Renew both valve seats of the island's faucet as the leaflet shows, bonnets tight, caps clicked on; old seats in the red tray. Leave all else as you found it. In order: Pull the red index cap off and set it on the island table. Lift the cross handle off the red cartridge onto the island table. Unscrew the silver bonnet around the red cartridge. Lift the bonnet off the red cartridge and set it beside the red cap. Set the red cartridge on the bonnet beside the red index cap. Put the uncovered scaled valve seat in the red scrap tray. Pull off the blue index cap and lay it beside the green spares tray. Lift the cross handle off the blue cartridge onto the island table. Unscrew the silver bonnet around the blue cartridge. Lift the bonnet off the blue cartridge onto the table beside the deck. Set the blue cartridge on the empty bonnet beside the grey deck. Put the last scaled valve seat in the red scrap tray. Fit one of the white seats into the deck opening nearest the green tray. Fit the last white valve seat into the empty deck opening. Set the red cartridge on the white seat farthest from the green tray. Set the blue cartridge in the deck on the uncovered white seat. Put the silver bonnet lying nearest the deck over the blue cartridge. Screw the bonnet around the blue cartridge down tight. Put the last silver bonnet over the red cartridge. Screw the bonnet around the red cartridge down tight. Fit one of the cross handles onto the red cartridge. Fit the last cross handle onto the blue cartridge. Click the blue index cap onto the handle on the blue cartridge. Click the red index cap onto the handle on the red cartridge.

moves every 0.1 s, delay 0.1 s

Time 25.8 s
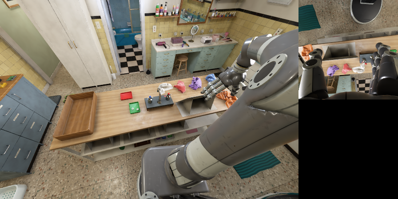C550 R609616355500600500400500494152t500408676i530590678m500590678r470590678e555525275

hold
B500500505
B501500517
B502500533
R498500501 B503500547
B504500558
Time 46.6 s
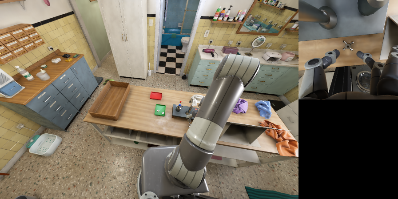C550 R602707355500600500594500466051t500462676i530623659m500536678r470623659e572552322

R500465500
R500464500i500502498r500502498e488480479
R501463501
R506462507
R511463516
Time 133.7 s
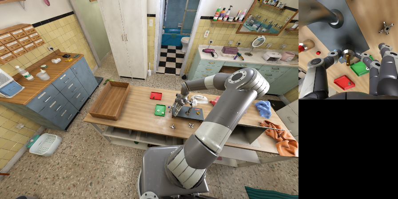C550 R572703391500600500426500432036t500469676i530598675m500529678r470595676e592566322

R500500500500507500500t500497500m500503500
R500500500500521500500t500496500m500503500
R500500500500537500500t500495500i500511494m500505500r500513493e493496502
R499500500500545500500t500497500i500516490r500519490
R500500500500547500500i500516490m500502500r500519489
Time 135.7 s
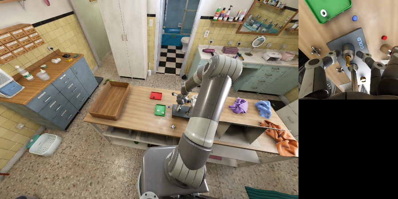C550 R572703391500600500563500578048t500463676i530624657m500535678r470625657e566556330

hold
Rt500505500m500494500
R500500500500499500500
R500500500500498500500t500505500
R500500500500497500500t500505500m500494500
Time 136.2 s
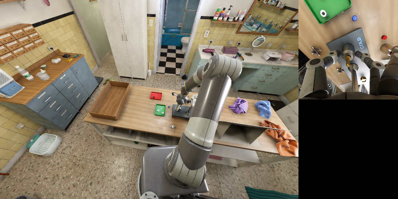C550 R572703391500600500562500578041t500467676i530624657m500531678r470625657e566556330

R500500500500496500500t500502499m500495498r500499501
R500500500500490500500t500507498i500495504m500487496r500495505
R500500500500472500500t500512496i500493506m500480493r500493506
R500499499500455500500t500514496i500492506m500479493r500493506
R500499499500448500500t500514496i500492506r500492506
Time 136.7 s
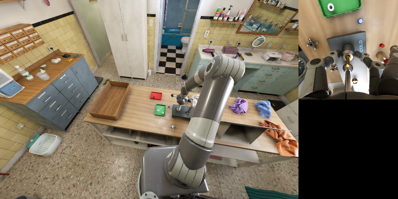C551 R572703391500600500533500594037t500468676i530619661m500528678r470620661e568557329

R500499499500447500500i500492506r500492506
R500499500500447500500i500492505r500492506
R500499500500447500500i500492505m500479493r500492505e521507494
R500499500500447500500i500492505r500492505
R501499500500447500500i500492505r500494504
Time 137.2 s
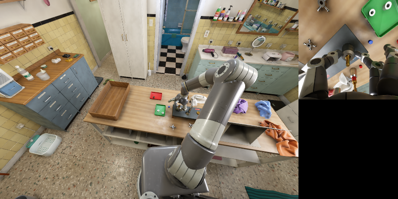C550 R572703391500600500436500577036t500469675i530607669m500528678r470608670e578559326

R500499500500447500500i500492505r500493504
R500499500500447500500i500492504r500495502
R500499500500448500500r500498501
R500499501500450500500i500496502r500497501
R500499500500450500500i500497501r500496502
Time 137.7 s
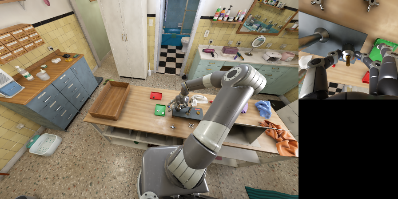C550 R572703391500600500401500485036t500469675i530597675m500528678r470601674e587563323

R500499500500451500500e514509496
R500499501500467500500
R500499501500488500500r500497501
hold
hold
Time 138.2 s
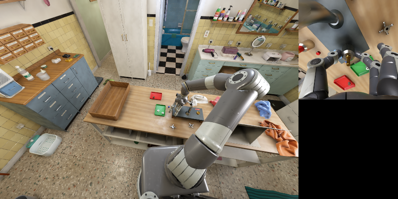C550 R572703391500600500426500432036t500469675i530594676m500528678r470595676e592567321

R500499500t500508498m500487497
R500499500500501500500t500501500m500498500r500501500
R500499500500503500500t500499500m500501500
R499500500500508500500t500497500m500502500
R499500499500524500500t500496500m500503500
R500500499500540500500t500496500m500503500
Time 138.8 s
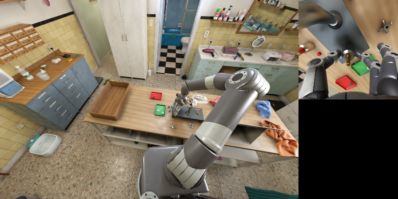C550 R572703391500600500422500437040t500467676i530594676m500531678r470596676e592566321

R500500499500546499500i500502499m500503500r500502499
R500500500500547500500i500515492r500515491
R500500501500547500500i500520489r500517490e490495503
R500500500500547500500t500499500i500517490m500501500r500516490
R500500499500547500500i500514490r500515490
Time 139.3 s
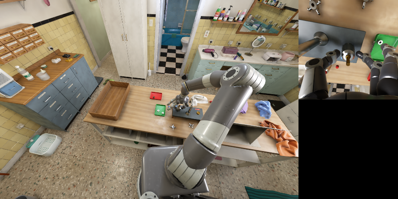C550 R572703391500600500402500517047t500464676i530606670m500534678r470606670e586563324

R500499500500547500500i500512491r500512491
R500499500500546500500r500509493
R500500500500546500500i500506495
R500500499500547500500r500504496
R500500500500547500500r500502498
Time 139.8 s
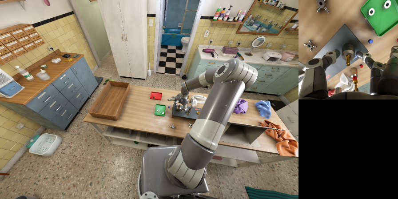C550 R572703391500600500454500589048t500463676i530623658m500535678r470623659e577559326

R500500500500546500500e487497504
R500499500500546500500r500503497
R500500499500547500500
R499500500500544500500
R500500500500526500500
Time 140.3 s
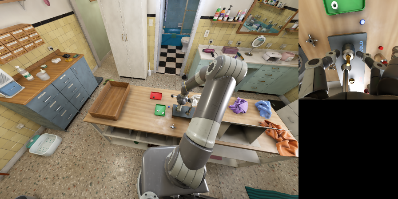C550 R572703391500600500543500590048t500463676i530625657m500535678r470622659e568557329

R500499500500508500500
hold
R500500500
Rt500504500m500495500r500502498
R500500500500499500500t500505500m500494500
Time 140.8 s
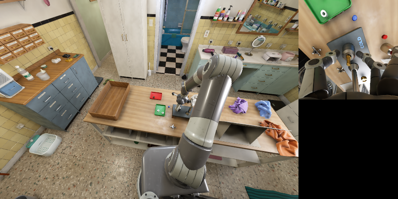C550 R572703391500600500563500578048t500463676i530625657m500535678r470622659e566556330

Rt500505500m500494500
R500500500500499500500t500505500m500494500r500503497
R500500500500498500500t500505500m500499499
R500500500500495500500t500501500
R500500500500490500500t500504499i500498502m500490497r500503498
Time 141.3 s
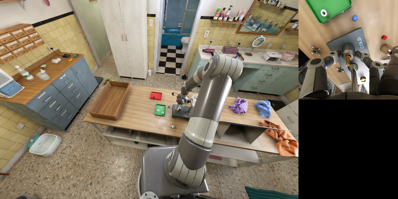C550 R572703391500600500561500579038t500469676i530625657m500530679r470621660e566556330

R500500500500473500500t500509497i500494505m500482495r500499501
R500500500500455500500t500513496i500493506m500476493r500494504
R500500499500447500500t500513496i500492506m500478493r500492506e521504494
R500500499500447500500t500514496i500492506r500492506
R500500499500447500500t500513496i500492506r500492505
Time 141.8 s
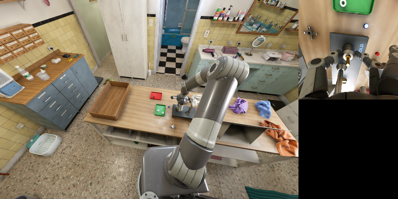C551 R572703391500600500503500600035t500470676i530618662m500528678r470616664e572558328

R500500499500447500500i500492505r500492505
R500500499499447500500i500492505r500492505
R500500499499447500500i500492505r500492505
R500500499500448500500i500492505r500492505e518508494
R500500499500449500500i500492505r500492504
